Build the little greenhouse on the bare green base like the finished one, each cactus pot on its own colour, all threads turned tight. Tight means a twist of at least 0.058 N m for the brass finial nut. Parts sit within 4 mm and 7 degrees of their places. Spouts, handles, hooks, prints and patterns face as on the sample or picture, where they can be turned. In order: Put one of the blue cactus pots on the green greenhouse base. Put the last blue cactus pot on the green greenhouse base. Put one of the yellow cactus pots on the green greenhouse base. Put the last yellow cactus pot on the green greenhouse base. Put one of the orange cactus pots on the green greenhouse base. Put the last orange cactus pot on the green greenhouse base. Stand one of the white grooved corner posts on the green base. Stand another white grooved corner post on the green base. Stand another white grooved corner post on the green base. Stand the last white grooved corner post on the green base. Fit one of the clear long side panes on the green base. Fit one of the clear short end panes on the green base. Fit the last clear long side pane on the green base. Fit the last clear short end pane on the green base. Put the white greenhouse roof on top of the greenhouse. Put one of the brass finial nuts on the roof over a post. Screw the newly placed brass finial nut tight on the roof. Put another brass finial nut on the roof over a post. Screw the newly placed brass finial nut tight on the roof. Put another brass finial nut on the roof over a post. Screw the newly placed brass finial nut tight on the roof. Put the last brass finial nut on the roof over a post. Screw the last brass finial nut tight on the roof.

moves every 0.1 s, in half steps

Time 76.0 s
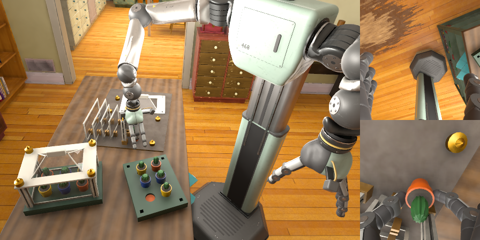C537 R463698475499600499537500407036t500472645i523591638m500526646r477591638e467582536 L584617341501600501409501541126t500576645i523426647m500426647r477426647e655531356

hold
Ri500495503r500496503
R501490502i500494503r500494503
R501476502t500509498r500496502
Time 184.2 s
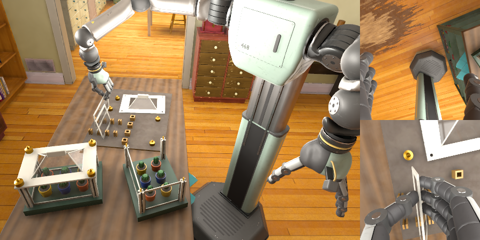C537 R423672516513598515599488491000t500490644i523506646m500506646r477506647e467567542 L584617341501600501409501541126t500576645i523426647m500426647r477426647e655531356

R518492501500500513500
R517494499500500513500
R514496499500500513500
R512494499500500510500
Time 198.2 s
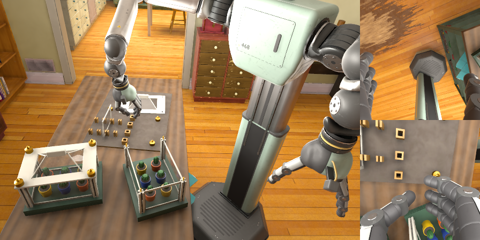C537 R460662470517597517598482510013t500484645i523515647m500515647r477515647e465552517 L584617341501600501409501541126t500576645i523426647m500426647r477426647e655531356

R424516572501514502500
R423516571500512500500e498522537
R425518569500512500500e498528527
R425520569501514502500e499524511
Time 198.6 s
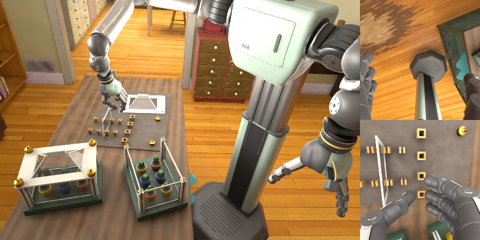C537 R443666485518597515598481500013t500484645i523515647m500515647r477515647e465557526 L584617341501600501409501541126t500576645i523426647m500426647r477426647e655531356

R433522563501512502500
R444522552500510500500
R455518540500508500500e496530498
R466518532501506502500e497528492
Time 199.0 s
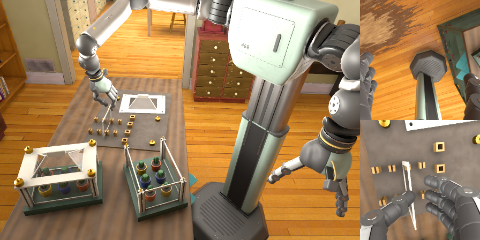C537 R432671494520597514598481493013t500484645i523515647m500515647r477515647e464561527 L584617341501600501409501541126t500576645i523426647m500426647r477426647e655531356

R482518519e496520488
R495514507
hold
R503500500
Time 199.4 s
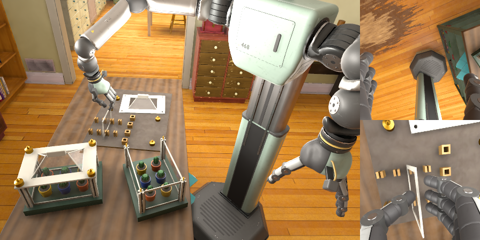C537 R429674497520597515598481492013t500484645i523515647m500515647r477515647e464564526 L584617341501600501409501541126t500576645i523426647m500426647r477426647e655531356

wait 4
R503498500
hold
hold
R503498500
hold
R503500500
R502508503500502500500
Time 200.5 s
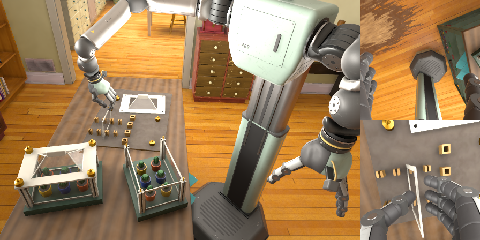C537 R429674497520597515598481492013t500484645i523515647m500515647r477515647e464564526 L584617341501600501409501541126t500576645i523426647m500426647r477426647e655531356

R504518505
R502528503
R501530502
R503524500e500528490
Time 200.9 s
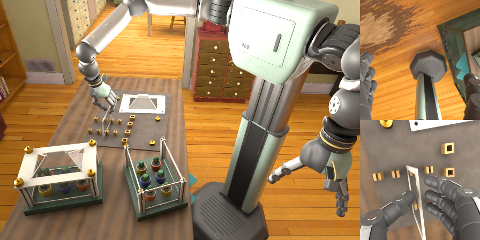C537 R429679497520597515598481491013t500484645i523515647m500514647r477515647e464568524 L584617342501600501409501541126t500576645i523426647m500426647r477426647e655531356

R501514502e502524496
R494506505
R487498503
R491498502
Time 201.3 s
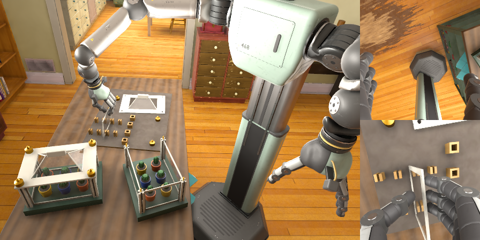C537 R428682497520597514598481491013t500484645i523515647m500515647r477515647e464571523 L584617342501600501409501541126t500576645i523426647m500426647r477426647e655531356

hold
hold
Rt500502500i500498500m500498500r500498500
Rt500506500i500494500m500495500r500495500
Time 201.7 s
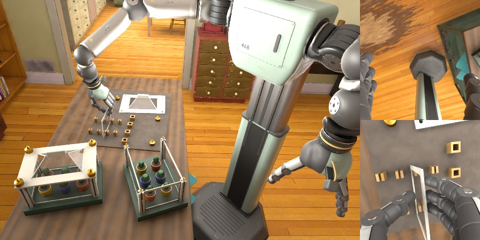C537 R427682497520597515598481491011t500485645i523514647m500514647r477514647e464571523 L584617341501600501409501541126t500576645i523426647m500426647r477426647e655531356

hold
Rt500506500i500494500m500495500r500495500
Rt500506500i500494500m500495500r500495500
Ri500495500m500495500r500495500
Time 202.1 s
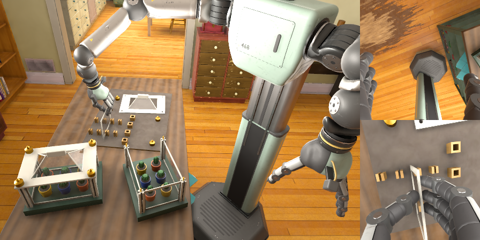C537 R427682497520597515598481491001t500490645i523508647m500509647r477509647e464571523 L584617341501600501409501541126t500576645i523426647m500426647r477426647e655531356

Rt500502499i500498499m500499500r500499500
Rt500508496i500495497m500496498r500497498
Rt500516491i500492495m500493496r500493496
Rt500520489i500489495m500490495r500490495
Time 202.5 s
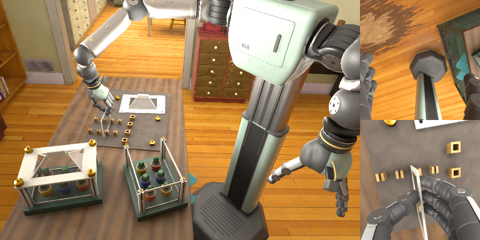C537 R427682497520597515598481491000t500492645i523507646m500507646r477508646e464571523 L584617341501600501409501541126t500576645i523426647m500426647r477426647e655531356

Ri500490496m500491496
hold
hold
R503482500
R503462500
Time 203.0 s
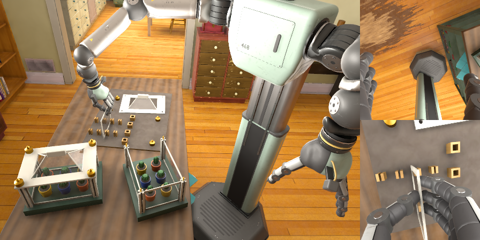C537 R427682497520597515598481491000t500492645i523507647m500507646r477508646e464570523 L584617341501600501409501541126t500576645i523426647m500426647r477426647e655531356

R509440495500506500500
R519426488500514500500
R536426469500524500500
R554438452500532500500
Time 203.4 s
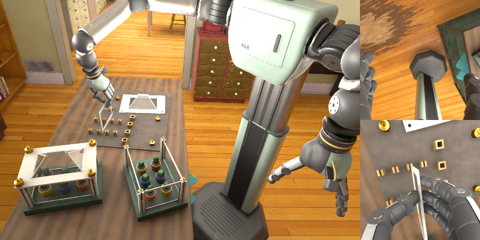C537 R431667493521597512597482481000t500492645i523507647m500507646r477508646e465563529 L584617342501600501409501541126t500576645i523426647m500426647r477426647e655531356

R561448442500536500500e501472512
R566454438500536500500e502470503
R567458437500536500500e502476496
R567460437500536500500e502478496
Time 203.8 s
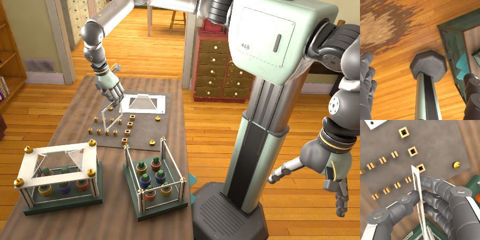C537 R443658482523597507590482459000t500492645i523507647m500507646r477508646e465557532 L584617342501600501409501541126t500576645i523426647m500426647r477426647e655531356

R566462438500536500500e501478489
R569466436499536498500e500488487
R569466436499536498500
R569466436500536500500e500488480
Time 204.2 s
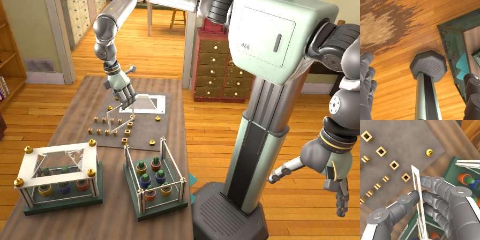C537 R457650467524597501576482437000t500492645i523507647m500507646r477508646e466554531 L584617341501600501409501541126t500576645i523426647m500426647r477426647e655530356

R567470437500536500500e500480474
R569470436500536500500e499486473
R569472436499536498500e500492467
R566476438499534498500
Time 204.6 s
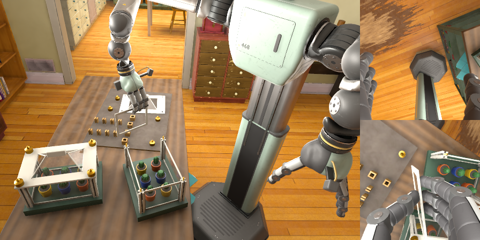C537 R472644453523597495556483419000t500492645i523507647m500507646r477508646e466551526 L584617341501600501409501541126t500576645i523426647m500426647r477426647e655531356

R559480446500530500500
R553486451500528500500
R542496462499522498500
R529506475499514498500
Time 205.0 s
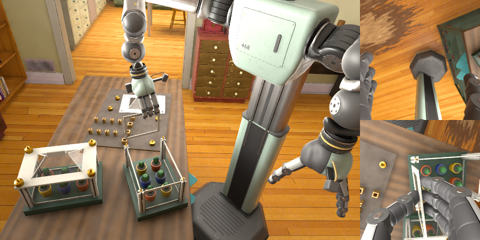C537 R485640440522597490536482408000t500492645i523507647m500507646r477508646e465551519 L584617341501600501409501541126t500576645i523426647m500426647r477426647e655531356

R515512490500508500500
R504514499
R500508503
hold
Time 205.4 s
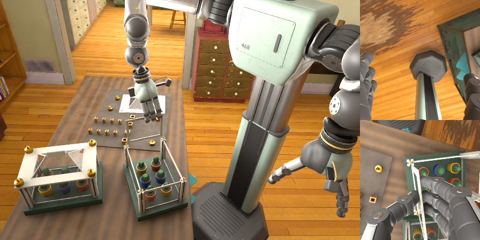C537 R487643438522597489532482407000t500492645i523507647m500507646r477508646e465553517 L584617341501600501409501541126t500576645i523426647m500426647r477426647e655531356

hold
R502498503
R502498503498500501500
R508502507496502508500
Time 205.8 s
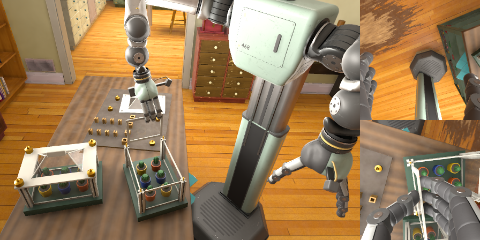C537 R487643438521597488532482407000t500492645i523507647m500507646r477508646e465553517 L584617341501600501409501541126t500576645i523426647m500426647r477426647e655531356

R515506509493502513500
R517510512494502515500
R514512512496502514500
R511512507496502508500
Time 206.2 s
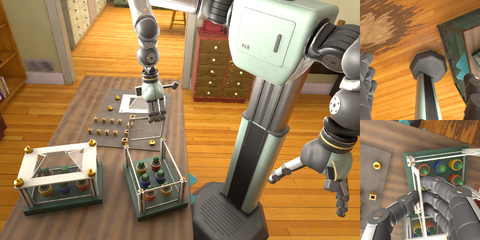C537 R490646440510598484533482407000t500492645i523507647m500507646r477508646e465554519 L584617341501600501409501541126t500576645i523426647m500426647r477426647e655531356

R504512502
R500510503
R500508503
R502506503e501494494
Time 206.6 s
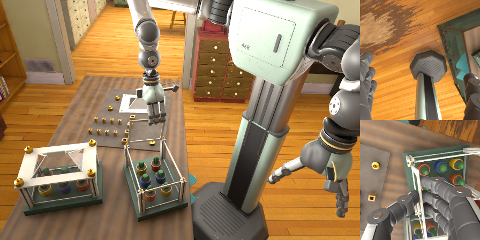C537 R490648439510598484532481407000t500492645i523507647m500507646r477508646e465555520 L584617341501600501409501541126t500576645i523426647m500426647r477426647e655531356

R502506503502500499500e499496493
R498504501502500493500
R494504499503500490500
R492502499503500490500
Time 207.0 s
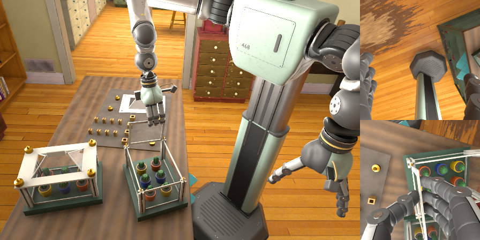C537 R489649439515598485531481407000t500492645i523507647m500507646r477508646e465555519 L584617341501600501409501541126t500576645i523426647m500426647r477426647e655531356

R493502501502500493500
R494504499502500496500
R496504501502500496500
R496504501502500493500
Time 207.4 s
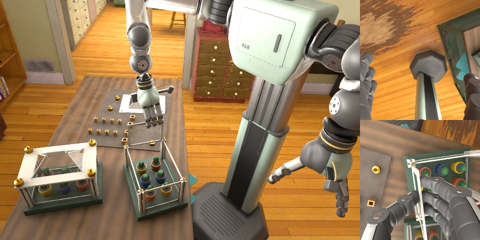C537 R488650439519597487531482407000t500492645i523507647m500507646r477508646e465556518 L584617341501600501409501541126t500576645i523426647m500426647r477426647e655531356

R496502501
R497500500500500497500
Rt500518491m500490495
hold
